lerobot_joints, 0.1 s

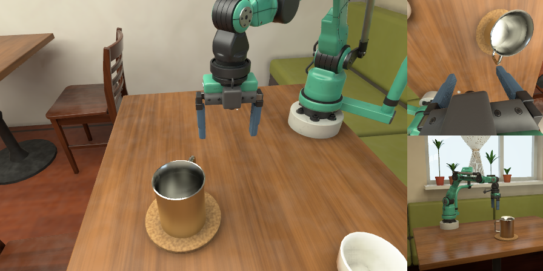R joints 6 28 94 0 90 -49, 392 -41 187, 0 0 -100, 68 -74 0, 76. Camera 684 154 439, -61 -52 -60, -64 77 -2
{"j1.pos": 6.1, "j2.pos": 28.3, "j3.pos": 94.0, "j4.pos": 0.1, "j5.pos": 90.1, "j6.pos": -48.7, "grip.pos": 100}

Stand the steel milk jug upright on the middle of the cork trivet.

{"done": true}
